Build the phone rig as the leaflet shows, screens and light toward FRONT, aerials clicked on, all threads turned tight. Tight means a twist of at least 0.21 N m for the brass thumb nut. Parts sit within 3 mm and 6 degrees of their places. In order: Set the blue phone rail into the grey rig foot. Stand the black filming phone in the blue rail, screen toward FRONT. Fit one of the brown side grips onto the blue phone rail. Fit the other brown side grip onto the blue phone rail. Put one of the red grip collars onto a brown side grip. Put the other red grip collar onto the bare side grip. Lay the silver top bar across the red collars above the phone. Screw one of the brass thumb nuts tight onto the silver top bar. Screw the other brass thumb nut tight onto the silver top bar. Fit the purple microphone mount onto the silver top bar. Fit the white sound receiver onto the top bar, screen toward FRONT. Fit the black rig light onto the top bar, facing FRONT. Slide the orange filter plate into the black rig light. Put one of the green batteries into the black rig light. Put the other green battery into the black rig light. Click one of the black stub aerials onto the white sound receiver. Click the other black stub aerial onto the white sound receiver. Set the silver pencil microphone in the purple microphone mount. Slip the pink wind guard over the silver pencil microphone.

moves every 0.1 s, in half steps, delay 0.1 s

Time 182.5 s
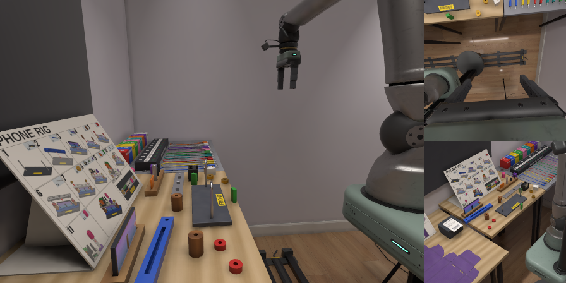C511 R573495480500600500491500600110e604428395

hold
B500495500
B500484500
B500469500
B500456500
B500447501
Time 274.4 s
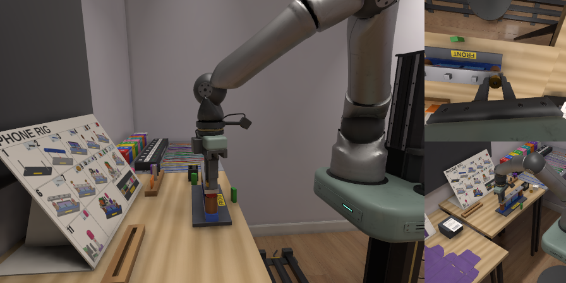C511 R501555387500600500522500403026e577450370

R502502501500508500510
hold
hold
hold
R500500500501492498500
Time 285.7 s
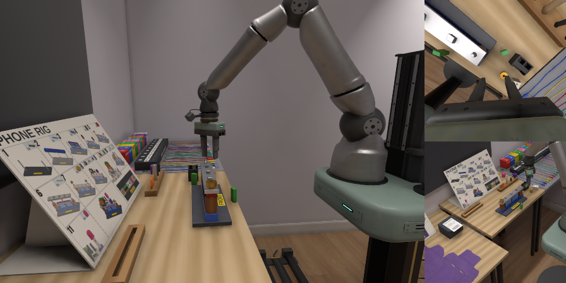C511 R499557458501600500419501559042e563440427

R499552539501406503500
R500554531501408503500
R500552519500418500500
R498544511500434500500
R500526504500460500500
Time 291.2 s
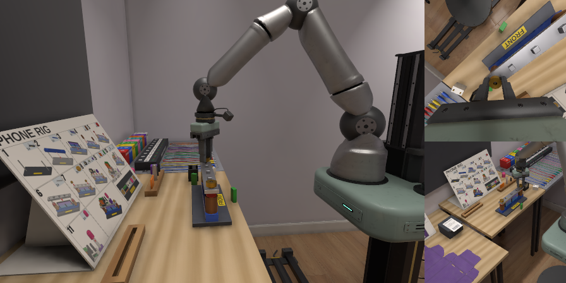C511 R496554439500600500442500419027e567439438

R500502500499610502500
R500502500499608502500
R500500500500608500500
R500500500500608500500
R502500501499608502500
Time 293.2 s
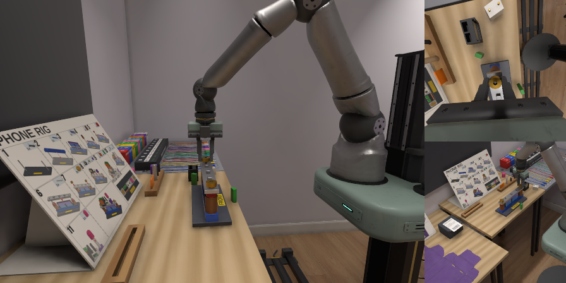C511 R496554439500600500599500490027e563442408

R501500498499608502500
R501500498499608502500
R500500500500608500500
R500500500500608500500
R500500500500608500500
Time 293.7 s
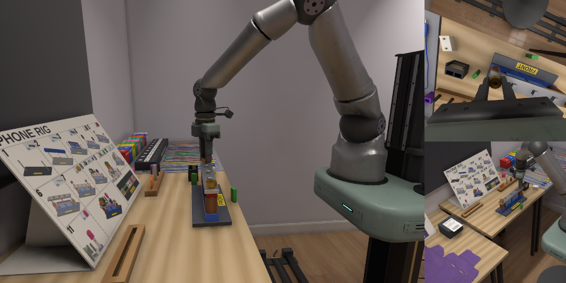C511 R496554439500600500541500409027e560446398

R500500500500604500500
R500500500500582500500
R500500500500554500500e493518474
R500500500500528500500
R500500500500510500510
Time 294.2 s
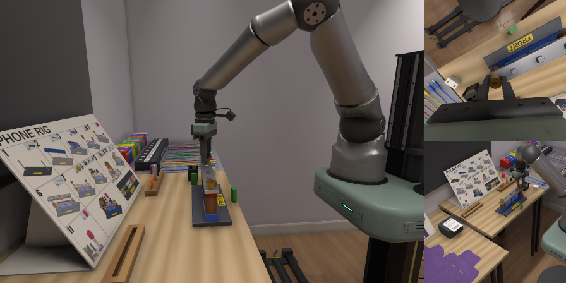C511 R496554439500600500468500405027e558452389

R500500500500502500509
hold
hold
R500500500500490500500
R500500500500452500500
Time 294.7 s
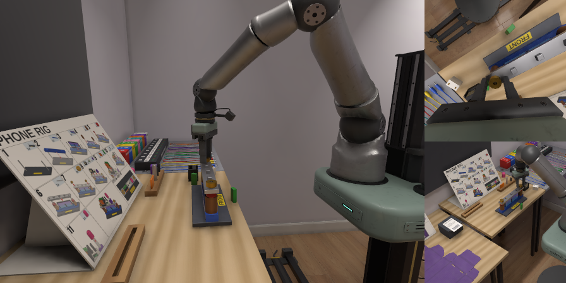C511 R496554439500600500466500406036e557452388

R500500500500412500500
R502500501500396500500
R500500500500392500500
R500500500500392500500
R500498500500392500500
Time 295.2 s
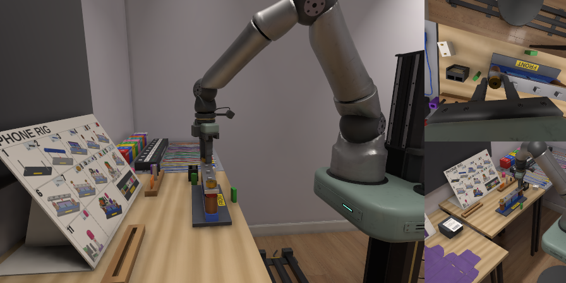C511 R496554439500600500551500414036e560447397

R500498500500392500500
R500500500500392500500
R500500500500392500500
R500500500500392500500
R500500500500392500500
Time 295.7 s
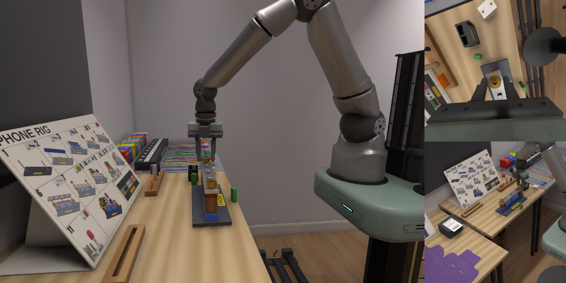C511 R496554439499600500600501501036e563442408

R500500500500392500500
R500500500501392498500
R500500500501392498500
R500500500500392500500e505496522
R500500500500392500500
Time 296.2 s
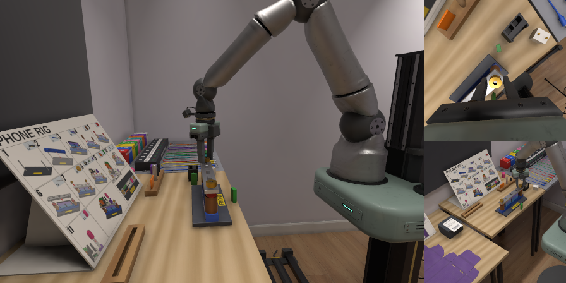C511 R496554439500600500550500587036e564440417

R500500500500392500500
R499500502500392500500
R500500500500392500500
R498500499500392500500
R500500500500392500500
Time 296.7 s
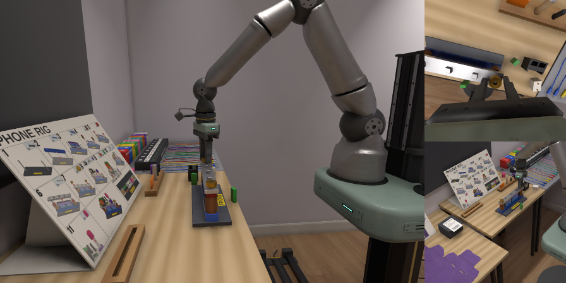C511 R496554439500600500450500586036e565439424

R500500500502392501500
R500500500502392501500
R500500500500392500500
R500500500501392498500
R502500501501392498500
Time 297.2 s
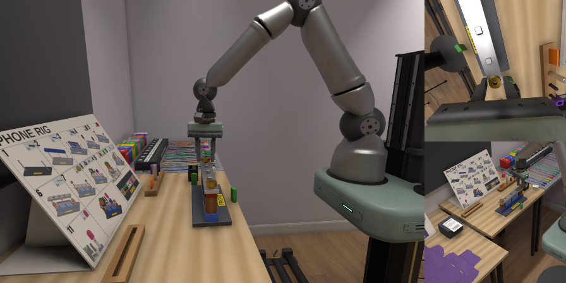C511 R496554439499600500400499500036e567439431

R500500500500392500500
R500500500500392500500
R501500498500392500500e503502518
R500500500500396500500
R500500500500420500500
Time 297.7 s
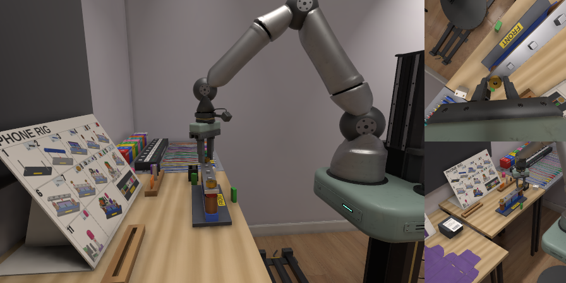C511 R496554439500600500450500413036e567439437

R499500502500446500500
R500500500500472500500
hold
hold
R500500500500500500464
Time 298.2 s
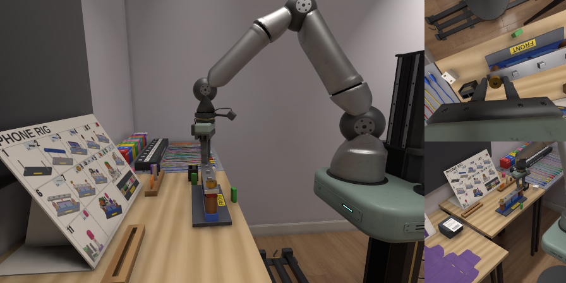C511 R496554439500600500483500401036e568440440

hold
hold
hold
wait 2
R500500500500548500500
R500500500500594500500
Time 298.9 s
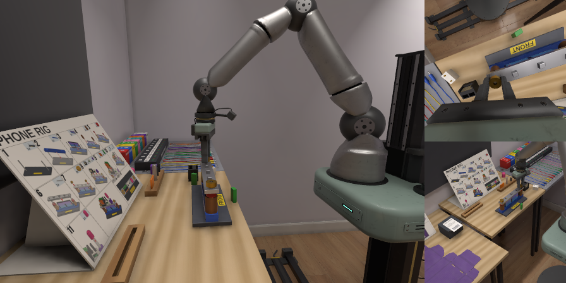C511 R496554439500600500478500402026e568440440

R500500500500606500500
R500500500499608502500
R500500500499608502500
R500500500500608500500
R500500500500608500500
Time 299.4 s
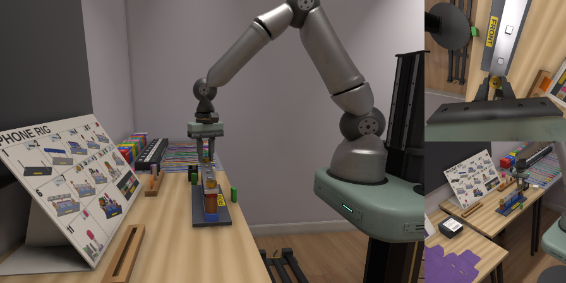C511 R496554439500600500405500469026e567439434

R500500500499608502500
R500500500499608502500
R500500500500608500500
R502500501500608500500
R502500501499608502500
